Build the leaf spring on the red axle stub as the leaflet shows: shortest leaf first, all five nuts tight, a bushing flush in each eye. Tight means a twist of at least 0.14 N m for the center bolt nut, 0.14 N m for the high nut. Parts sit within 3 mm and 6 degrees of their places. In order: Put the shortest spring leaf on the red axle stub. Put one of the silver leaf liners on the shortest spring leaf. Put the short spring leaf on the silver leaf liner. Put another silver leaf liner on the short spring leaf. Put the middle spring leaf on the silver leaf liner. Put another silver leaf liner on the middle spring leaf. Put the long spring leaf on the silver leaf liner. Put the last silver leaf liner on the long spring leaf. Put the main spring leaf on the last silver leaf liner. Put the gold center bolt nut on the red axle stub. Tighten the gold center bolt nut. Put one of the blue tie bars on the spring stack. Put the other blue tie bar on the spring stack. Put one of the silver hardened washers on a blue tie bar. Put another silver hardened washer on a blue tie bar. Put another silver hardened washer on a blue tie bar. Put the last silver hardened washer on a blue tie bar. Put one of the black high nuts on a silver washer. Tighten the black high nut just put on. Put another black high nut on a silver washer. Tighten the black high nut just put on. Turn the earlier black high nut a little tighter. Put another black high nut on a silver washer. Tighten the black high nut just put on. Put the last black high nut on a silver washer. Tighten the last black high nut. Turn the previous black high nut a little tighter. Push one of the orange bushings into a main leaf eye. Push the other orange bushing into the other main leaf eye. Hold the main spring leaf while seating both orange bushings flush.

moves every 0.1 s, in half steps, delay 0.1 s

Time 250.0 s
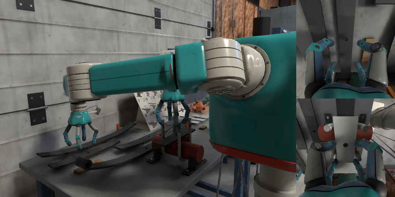C510 R519555443501600500511500401062t500462623i538500623m500538623r462500623e567492496 L433577458500600500600500509076t500544623i545500623m500455623r455500623e460513392

R501498498
R501502498
R501504498t500505500i492499499r507499499
R501502498
R501502498
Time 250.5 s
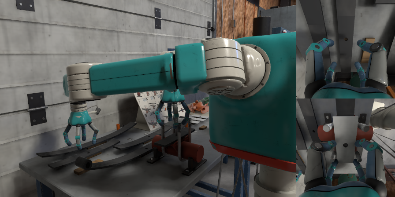C510 R519556443501600500511500401062t500462623i538500623m500537623r462500623e567492496 L433577458500600500600500509076t500544623i545500623m500455623r455500623e460513392

R501502498
R501502498
R501504498
R501504498
